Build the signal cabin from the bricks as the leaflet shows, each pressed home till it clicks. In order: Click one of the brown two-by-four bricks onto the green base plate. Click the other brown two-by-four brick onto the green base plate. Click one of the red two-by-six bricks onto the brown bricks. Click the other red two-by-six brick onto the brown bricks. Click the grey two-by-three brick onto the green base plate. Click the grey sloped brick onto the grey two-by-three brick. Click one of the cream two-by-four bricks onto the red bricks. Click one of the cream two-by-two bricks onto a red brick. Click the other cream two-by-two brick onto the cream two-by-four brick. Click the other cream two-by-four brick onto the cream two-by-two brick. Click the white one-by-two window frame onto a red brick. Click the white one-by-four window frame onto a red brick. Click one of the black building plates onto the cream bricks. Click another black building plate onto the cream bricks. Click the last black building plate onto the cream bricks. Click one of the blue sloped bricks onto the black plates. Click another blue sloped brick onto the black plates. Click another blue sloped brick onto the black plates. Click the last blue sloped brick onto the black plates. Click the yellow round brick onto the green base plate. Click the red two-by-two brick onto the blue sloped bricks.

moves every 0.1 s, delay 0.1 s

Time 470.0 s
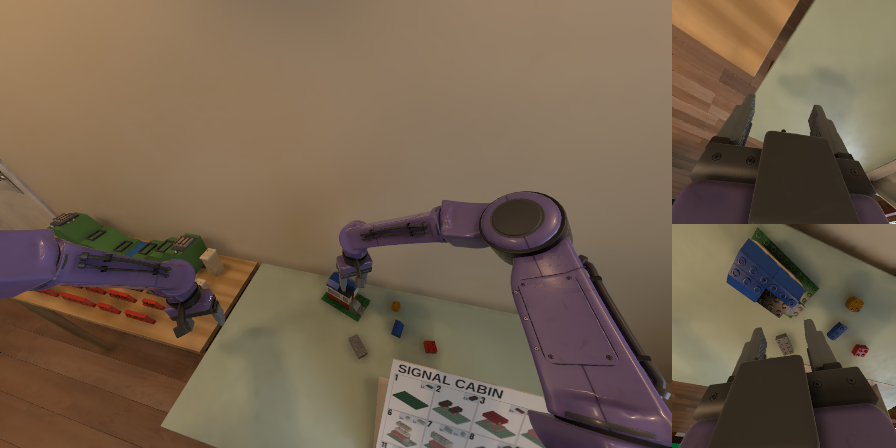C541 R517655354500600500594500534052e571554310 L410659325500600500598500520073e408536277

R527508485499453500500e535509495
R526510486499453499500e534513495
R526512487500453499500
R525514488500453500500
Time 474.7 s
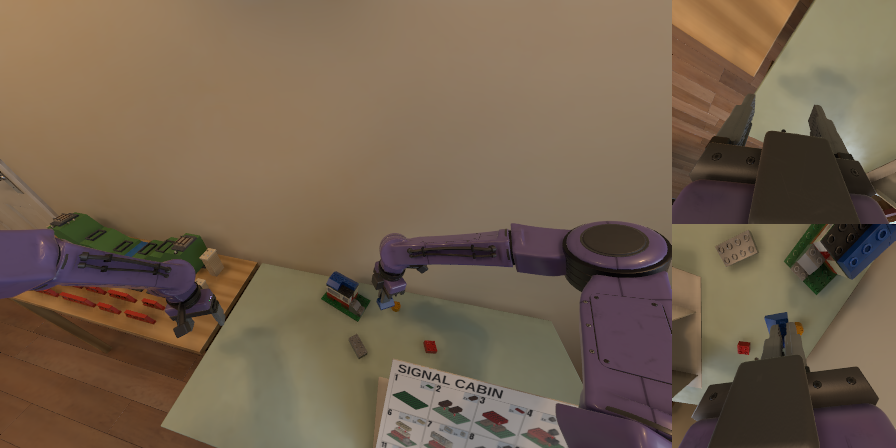C541 R538656346500600500475500597008e598560303 L410659325500600500598500520073e408536277

R449494529500547501500e443496520
R446505529500546501500e440505519
R450513527501541501500e442511516
R457516523501534501500e448515513
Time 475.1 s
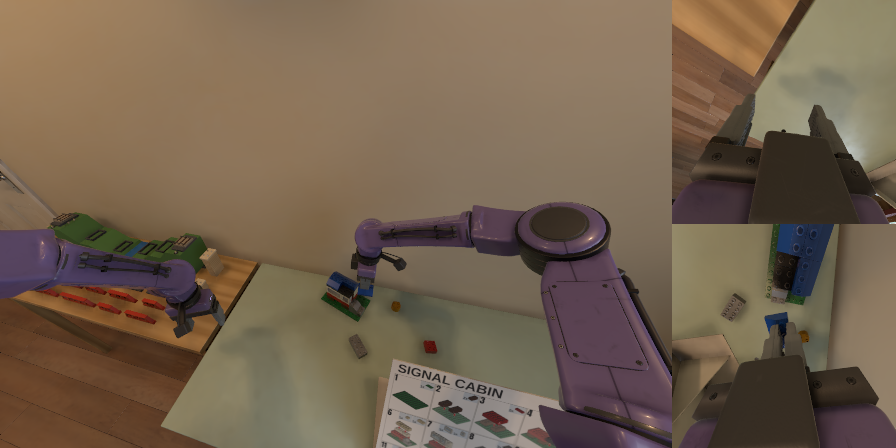C541 R523653354501600499525500597008e581558309 L410659325500600500598500520073e408536277

R469515516501524500500e463515508
R482510509e479510504
hold
hold
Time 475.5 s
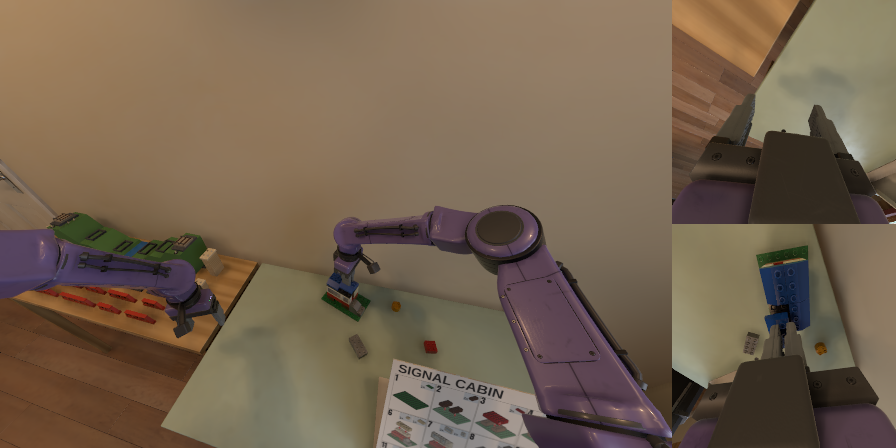C541 R512657360500600499552500585008e568562312 L410659325500600500598500520073e408536277

hold
hold
hold
R501506501
R502512501
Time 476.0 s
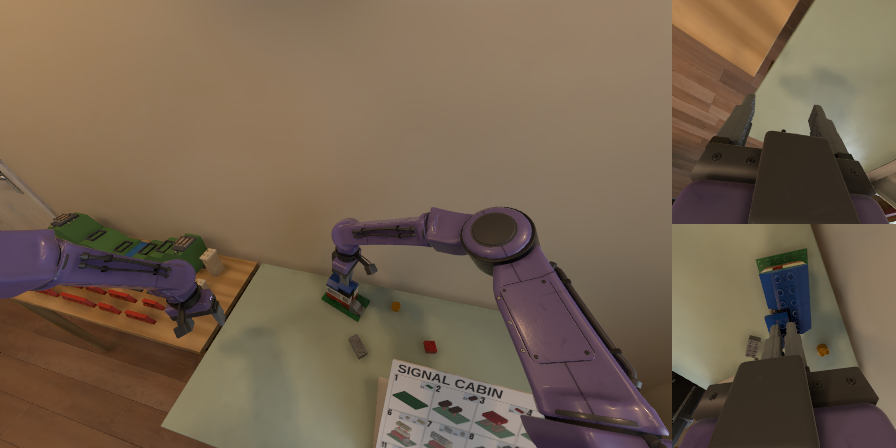C541 R511658360500600500555500584008e567563312 L410660325500600500598500520073e408536277

R502516501
R501515501
R500511501
R499507502
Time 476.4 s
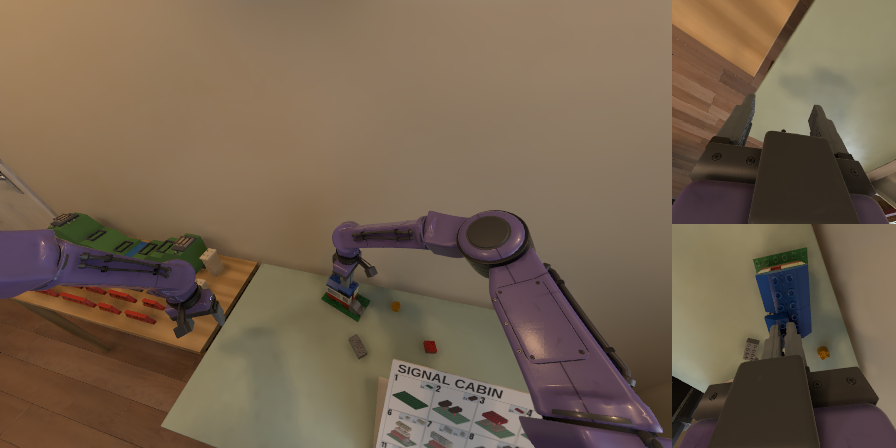C541 R511662361500600500555500584008e566565313 L410660325500600500598500520073e408536277

R499505502
R500504501
R500503500
hold
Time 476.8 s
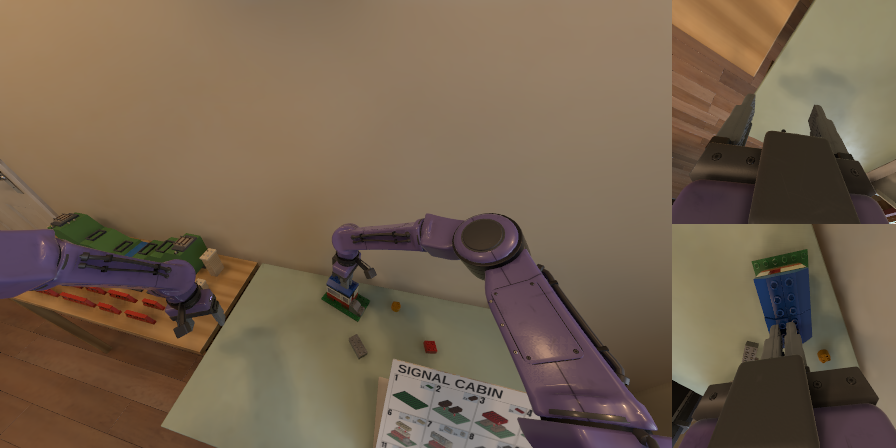C541 R511664361500600500555500584008e565567313 L410660325500600500598500520073e408536277

hold
R501502500500500500510
R501502500500500500507
hold
R500501500
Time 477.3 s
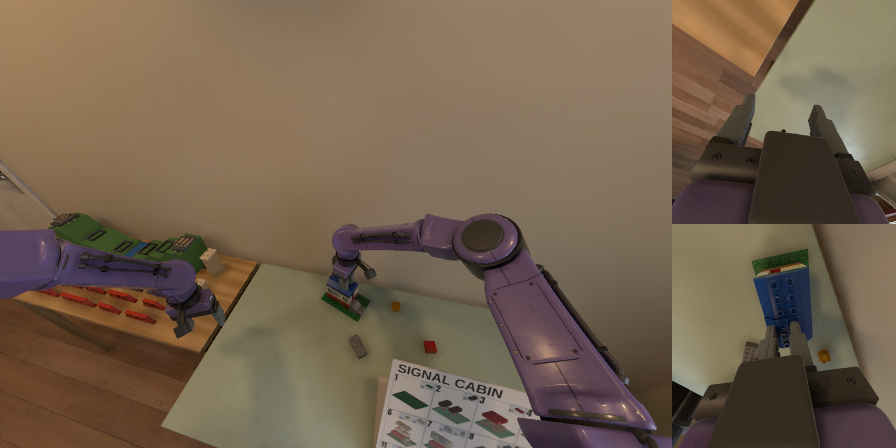C541 R511664361500600500555500583016e565567313 L410660325500600500598500520073e408536277

R500499500
R500494500
R500492500
hold
R500496499
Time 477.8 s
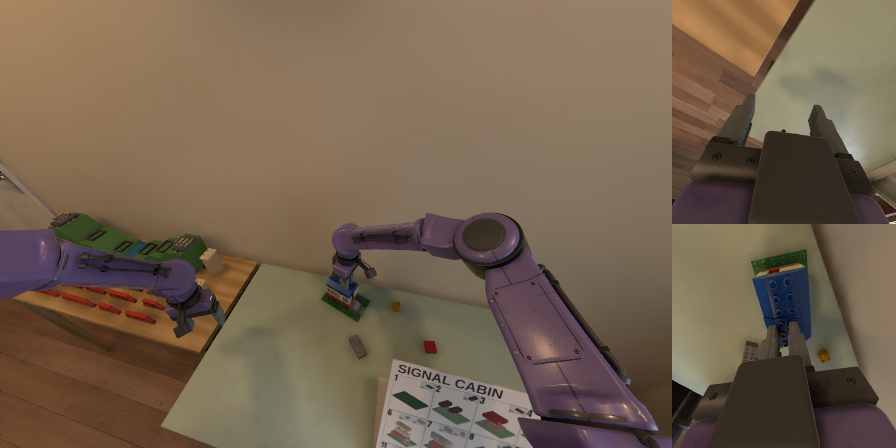C541 R511663361500600500555500584015e566566313 L410660325500600500598500520073e408536277

hold
hold
hold
R499499495500500500484
R499500490
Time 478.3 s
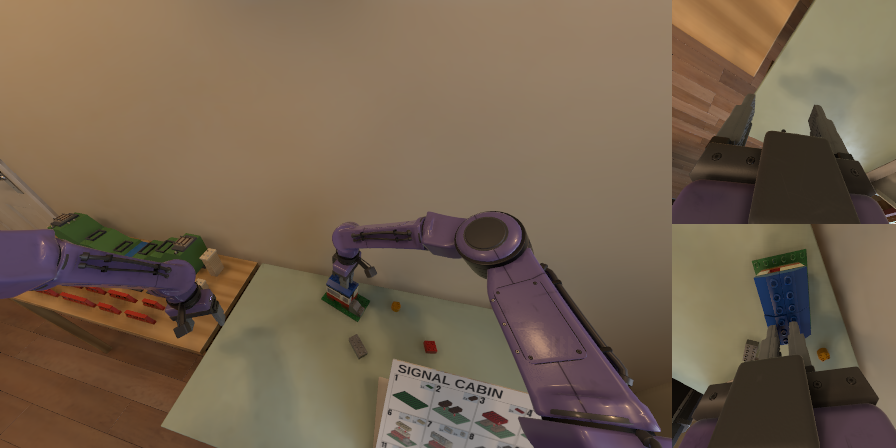C541 R511662361500600500555500584015e566565313 L410660325500600500598500520073e408536277

R499502490
R499505493
R499508496
R499511497
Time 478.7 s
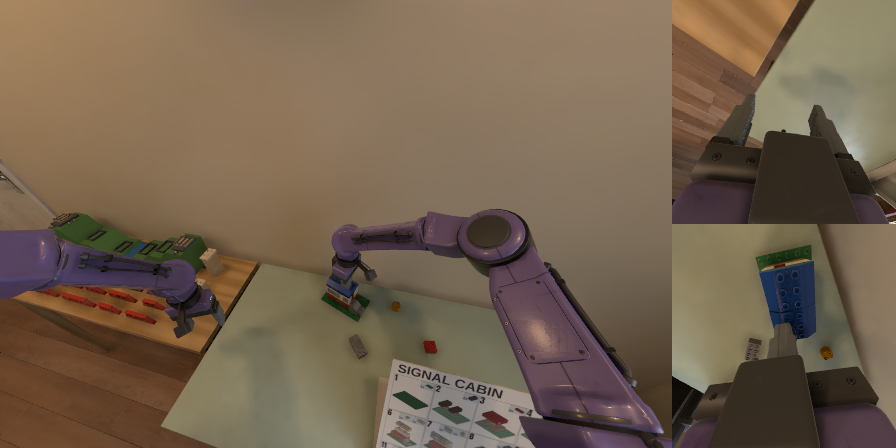C541 R511662359500600500555500583000e566564313 L410660325500600500598500520073e408536277

R499511498
R499514498
R499515498
R499516498
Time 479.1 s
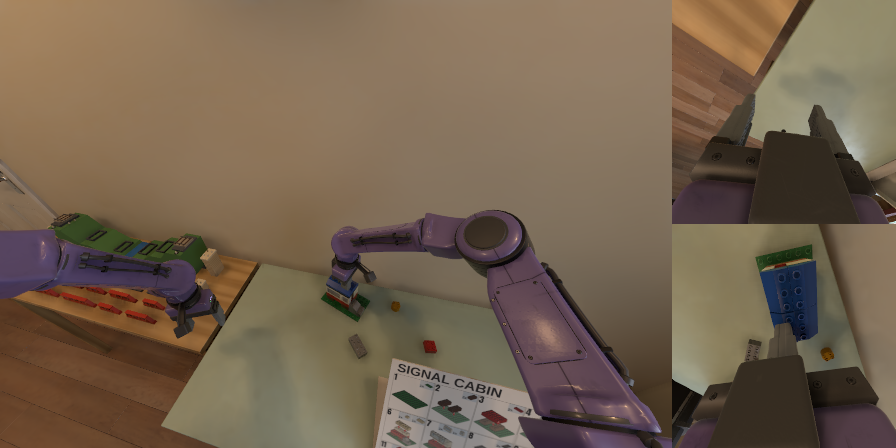C541 R510664359500600501555499583000e565565314 L410660326500600500598500520073e408536278

hold
R499514498
R499510498e502508501
R500505499
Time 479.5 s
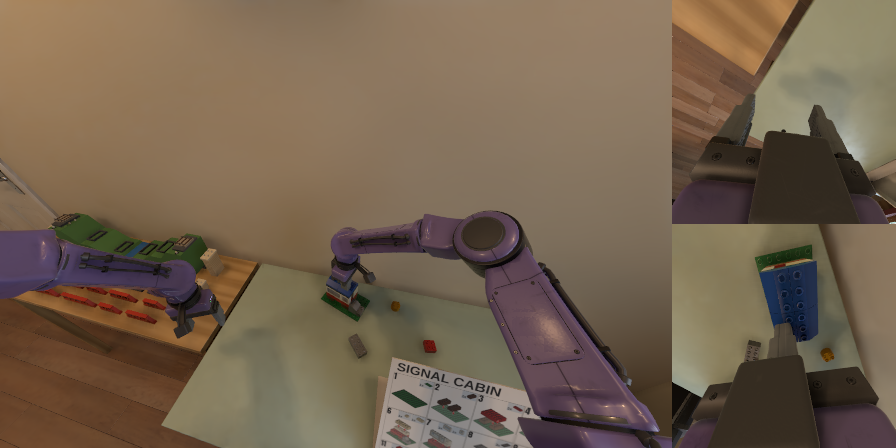C541 R510664360501600502555498583000e565565314 L410660326500600500598500520073e408536278

R500501500
R500498500
R500497500
hold
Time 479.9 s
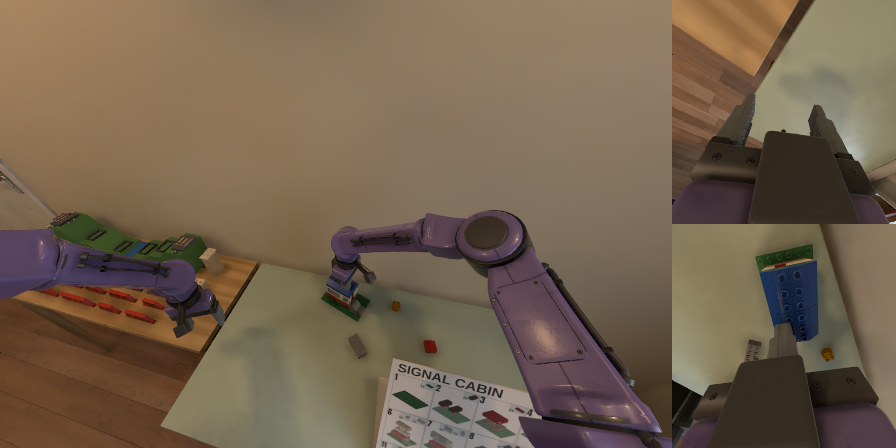C541 R511664358501600501555499583000e566565313 L410659325500600500598500520073e408536277

hold
hold
hold
hold
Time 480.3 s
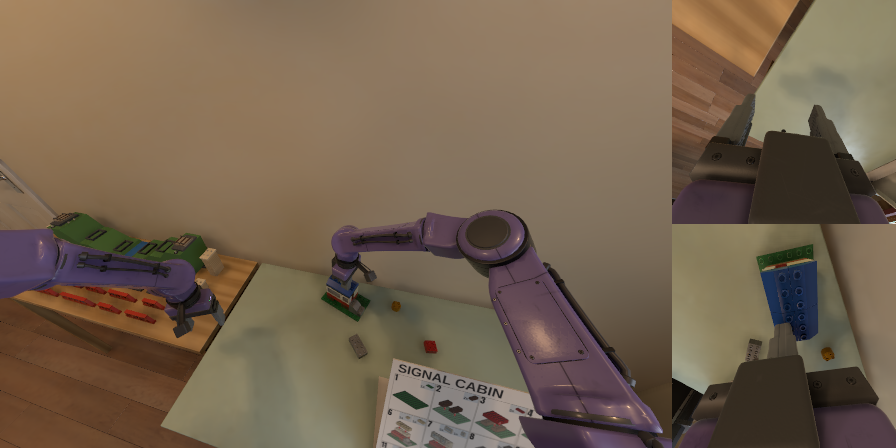C541 R511663358500600500555500584000e566564313 L410659325500600500598500520073e408536277

R506493499500499500540
R514487498500497500540
R530486497500493500525
R547493496500488500500e542492493
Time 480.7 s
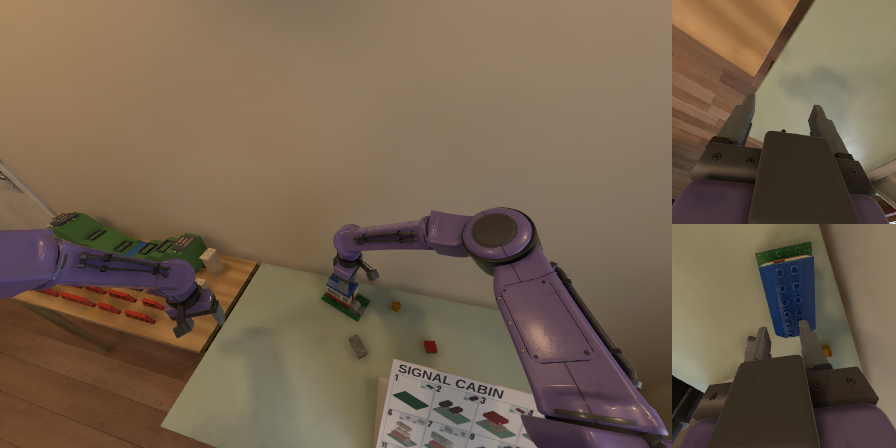C541 R513661358500600500554500584043e568563312 L410659325500600500598500520073e408536277

R561507497500483500500e551501491
R570521498500480500500e554511490
R572534498499478500500e550519489
R571541497499479500500e546524488
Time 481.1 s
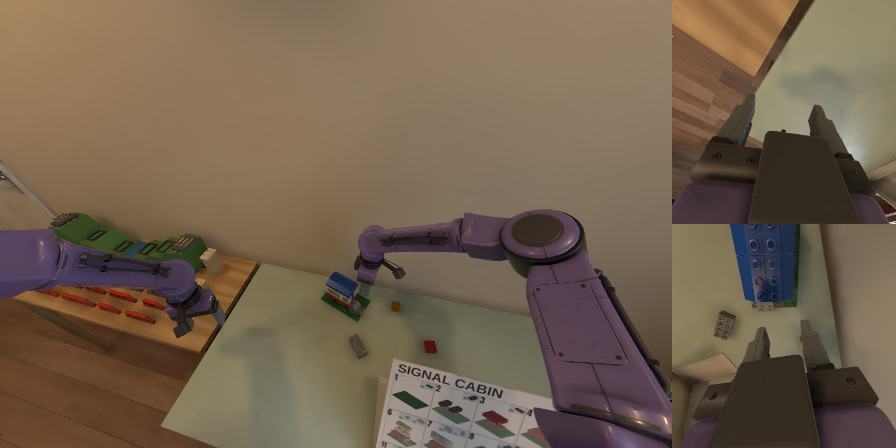C541 R531663358500600500538500593043e581562310 L410659325500600500598500520073e408536277

R564543496499482500500
R557541495500486500500
R545535495500491500500
R533528496
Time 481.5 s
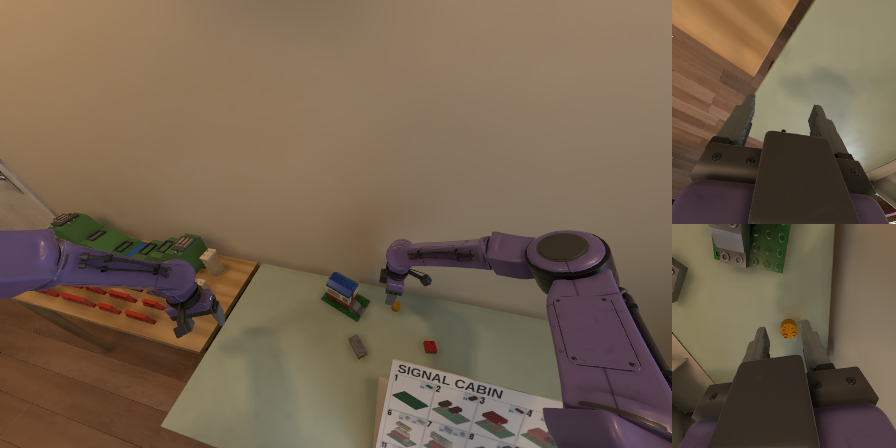C541 R551676356500600500520501598043e594570307 L410660325500600500598500520073e408536277

R520518497
hold
hold
R501501500
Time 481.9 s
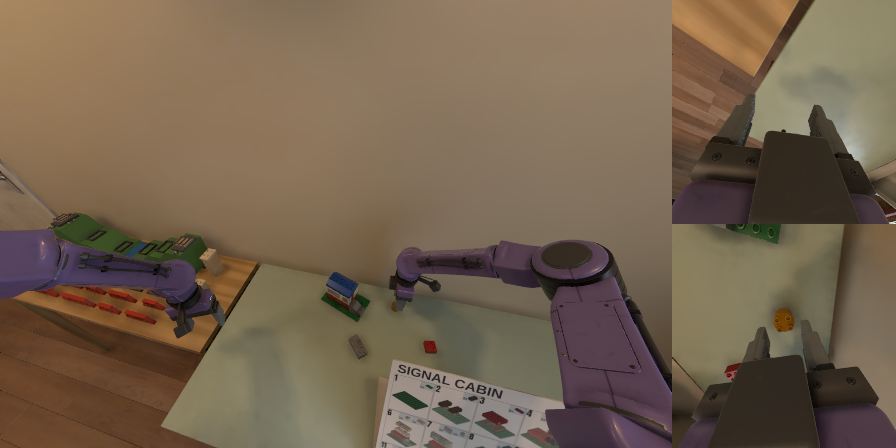C541 R557682356500600500517501599043e598573305 L410660325500600500598500520073e408536277

hold
hold
R499506500500499500500
R498512500
R498515500
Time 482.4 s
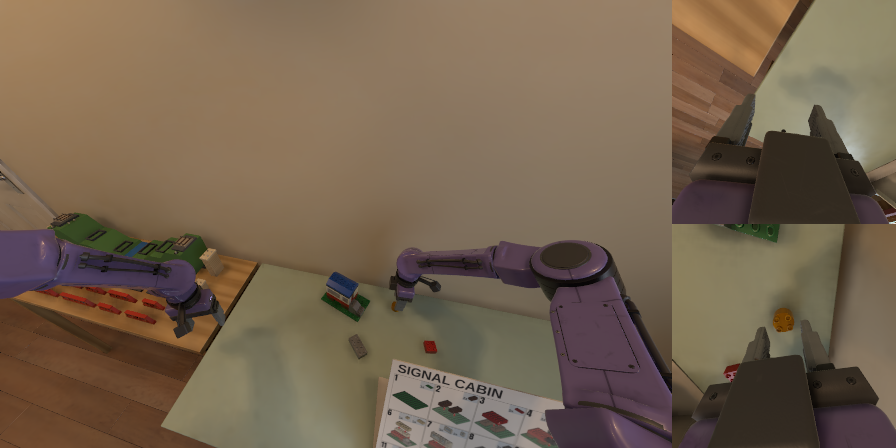C541 R558683356500600500517500599043e598574305 L410660325500600500598500520073e408536277

R499514501
hold
hold
hold
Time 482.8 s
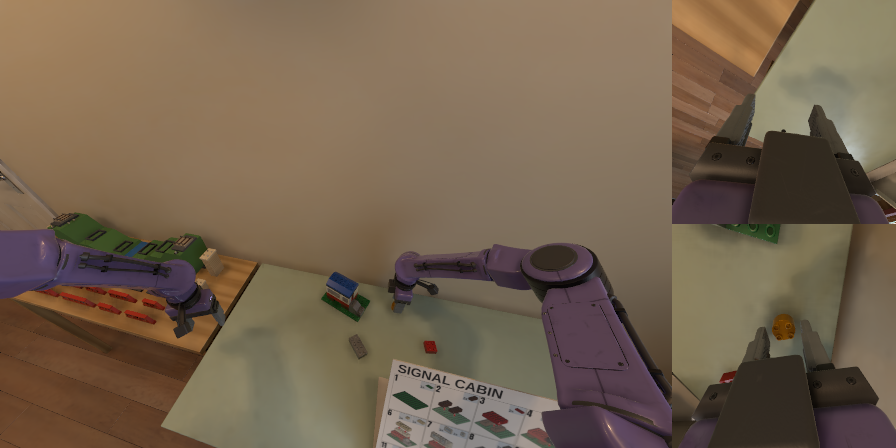C541 R557687356500600499516501599043e596576306 L410660325500600500598500520073e408536277

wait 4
R500500499
hold
hold
R499500500
hold
hold
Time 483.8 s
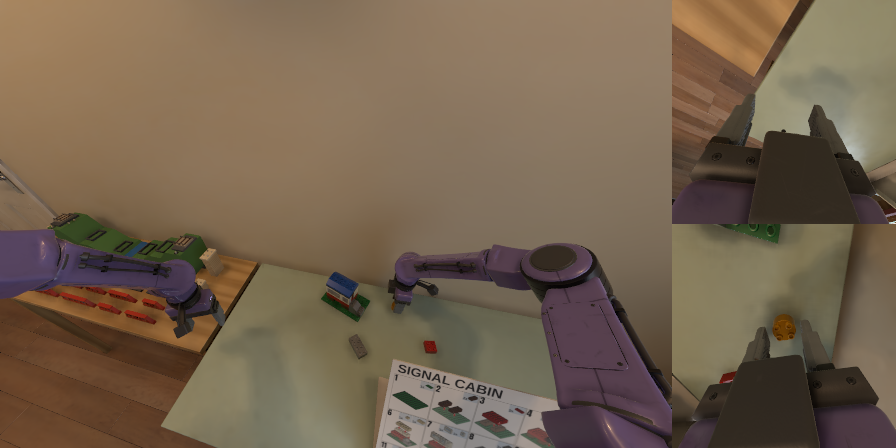C541 R557687356500600500516500599043e596577306 L410660325500600500598500520073e408536277

R500500500
hold
R500500500501500500460
R500500500501500500460
R500500500500500500461
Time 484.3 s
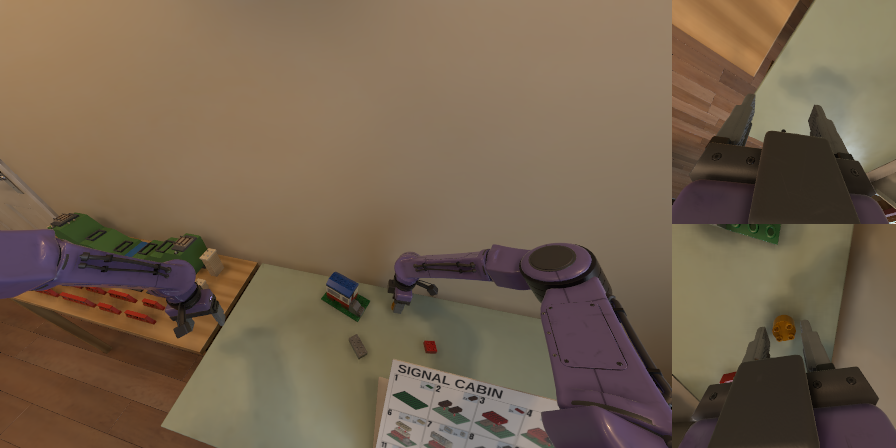C541 R557687356500600500516500599038e596577306 L410660325500600500598500520073e408536277

hold
R500499500
R498492500e502497499
R495483500500501500500e504493498
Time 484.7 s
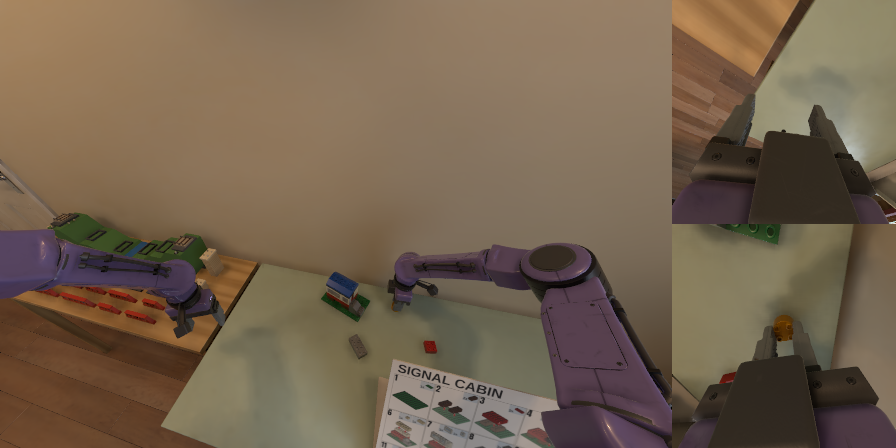C541 R557687356500600500516500599024e596577306 L410660325500600500598500520073e408536277

R485472502500506500500
R474464503500512500500
R462458505500521499500
R453456506500528500500
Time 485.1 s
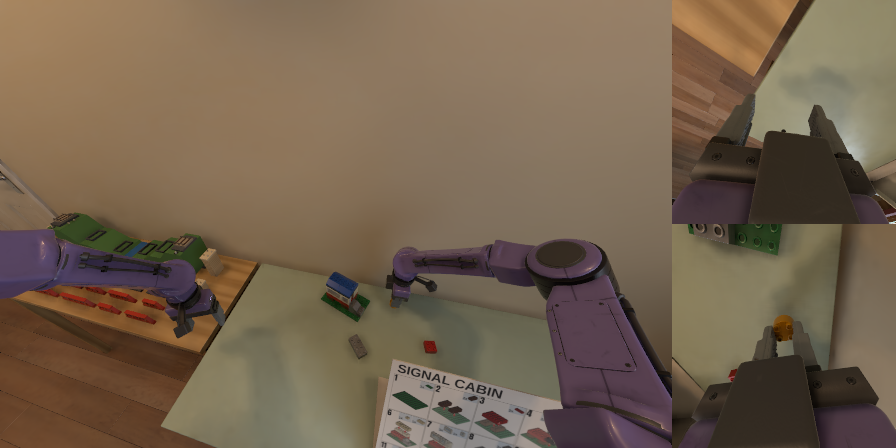C541 R553680356500600500521500598024e596573306 L410660325500600500598500520073e408536277

R448465508500529500500e466480511
R448476509500526500500e463488511
R455487509500517500500e467498510
R464494508
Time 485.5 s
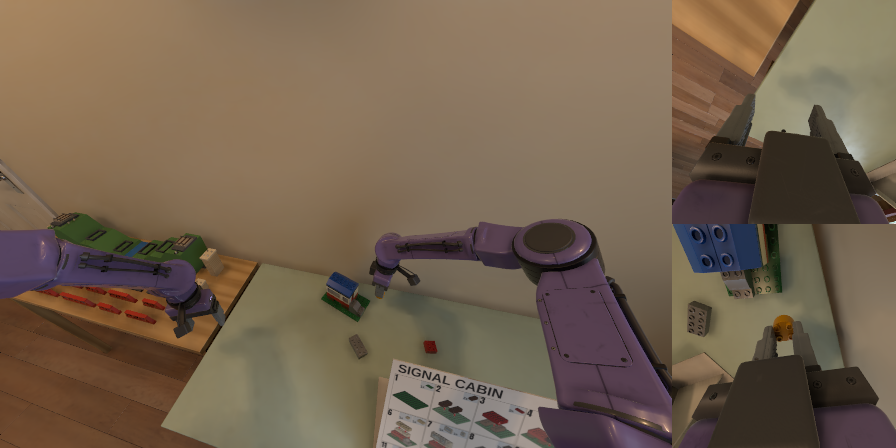C541 R539669359500600500548500588024e587566309 L410660325500600500598500520073e408536277

R477498506
hold
hold
hold
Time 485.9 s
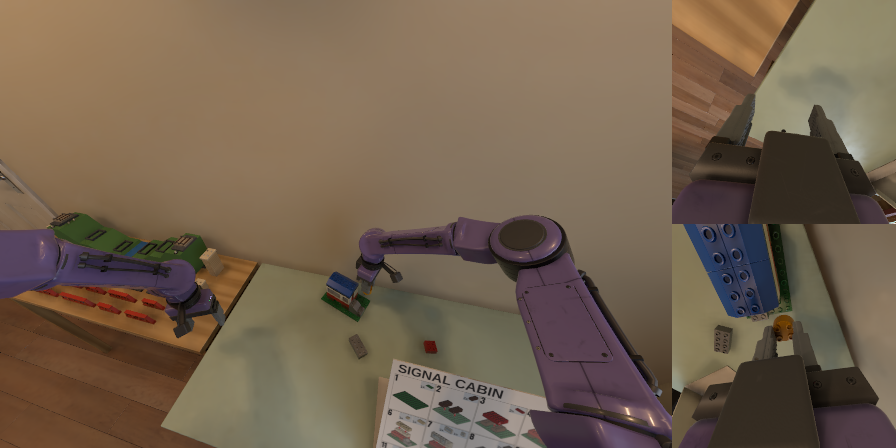C541 R529667361500600500555500584024e579566311 L410659325500600500598500520073e408536277

hold
R500507500
R500515500500501500500
R500524500
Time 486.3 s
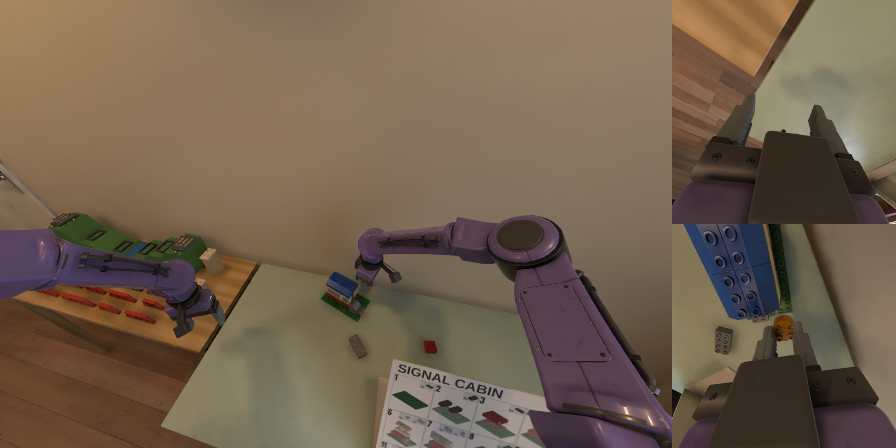C541 R529668361500600500555500584024e579566311 L410659325500600500598500520073e408536277

R500530500
R500533501
R500532500
R500527500
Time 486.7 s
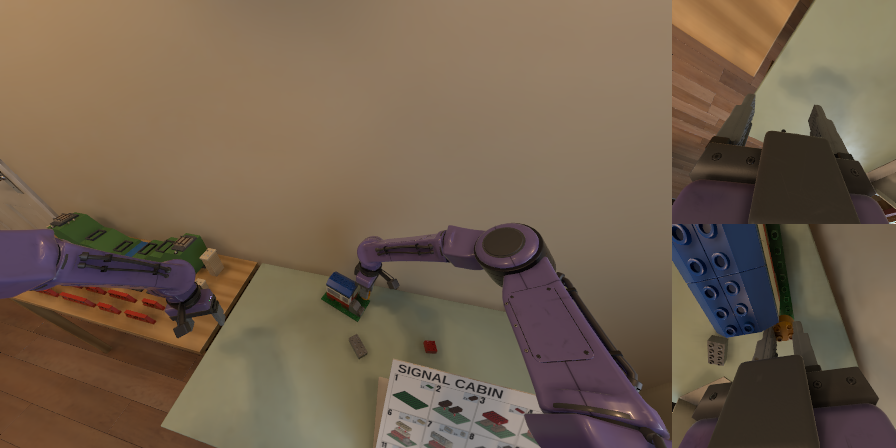C541 R529677361500600500556500583024e576571312 L410659325500600500598500520073e408536277

R500522500
R500516499
R500511500
hold
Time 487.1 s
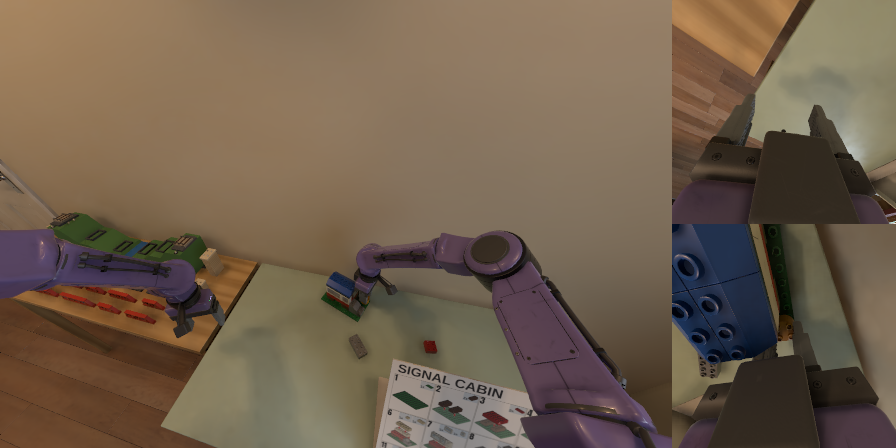C541 R529684361500600500556500583024e574576313 L410659325500600500598500520073e408536277

hold
hold
R500505500
R500509500
R500513500
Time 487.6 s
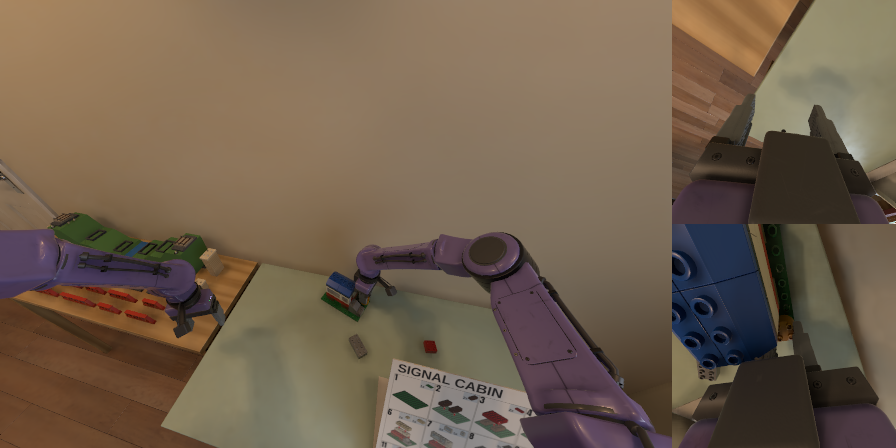C541 R529685361500600500556500583024e574577313 L410659325500600500598500520073e408536277

R500516500e499512499
hold
hold
R500510500
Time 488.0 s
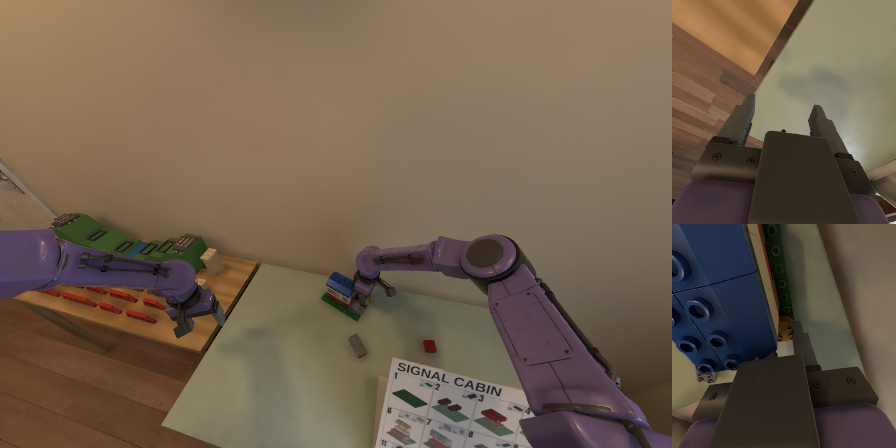C541 R529686362500600501556499583025e573579315 L410659326500600500598500520073e408536278

R500506500
R500503500
R500501500
R500500500
